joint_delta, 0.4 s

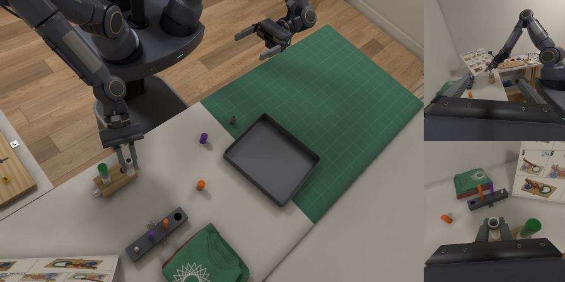R joints 61 25 44 123 37 -31 116, 502 -400 914, 75 -26 -61, -34 -94 0, 22. L joints 9 28 1 95 60 86 44, 457 78 1099, -10 -99 -11, -97 13 -22, 110. Torso joints 474. Base. Camera 816 -561 1726, -25 44 -86, 65 73 18

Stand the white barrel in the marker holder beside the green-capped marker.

R565493523547425488557478 L500500500500500500500500
